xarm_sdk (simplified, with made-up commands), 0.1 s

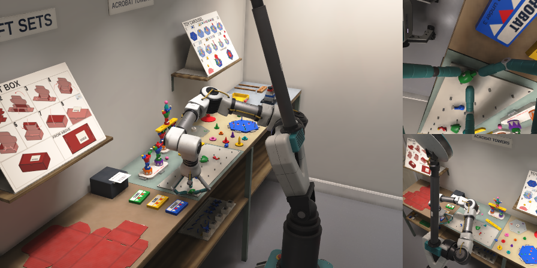R 452 173 -5, 14 -31 -94, 98 -11 19, 32, tips 0 -22 167, 19 11 167, -19 11 167. Camera -229 1682 1002, 35 -84 -40, -92 -39 0
arm.set_servo_cartesian([452.2, 172.5, -5.2, 168.8, 16.6, 80.3])
arm.set_gripper_position(154)
arm.move_thumb(0.0, -22.3, 167.2)
arm.move_index(19.1, 11.3, 167.2)
arm.move_middle(-19.2, 11.2, 167.4)

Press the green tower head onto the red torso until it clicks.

arm.set_servo_cartesian([454.3, 168.3, -16.0, 168.4, 16.7, 80.2])
arm.set_gripper_position(156)
arm.move_thumb(0.0, -22.5, 167.3)
arm.move_index(19.3, 11.5, 167.3)
arm.move_middle(-19.4, 11.4, 167.5)
